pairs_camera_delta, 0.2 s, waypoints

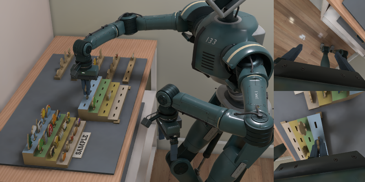R -213 3 1947, 3 85 52, -99 -6 15, 4. L 105 191 1575, 2 85 53, -29 -50 82, 110. Base. Camera 1129, -2 -85 -53

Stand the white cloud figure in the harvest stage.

R: position x=+0 y=+5 z=+3 grip=-4 | base forward=+0 left=+0 turn_left=+0.0
